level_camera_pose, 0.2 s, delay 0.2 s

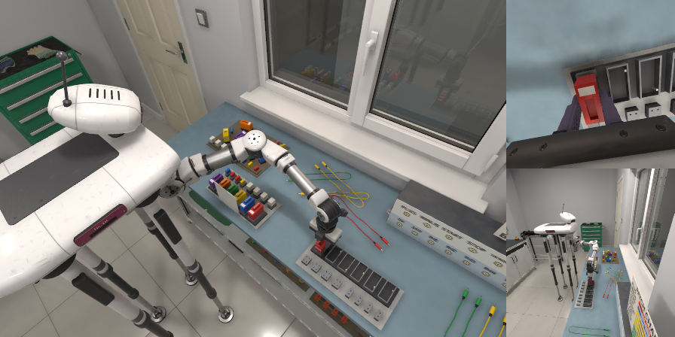R 166 1065 534, 0 100 0, 72 0 -69, 31. Base. Camera 1127, -8 75 66, 99 10 0
R542766384500600500572500431031 B500500500

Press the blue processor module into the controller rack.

R541766384500600500572500431044
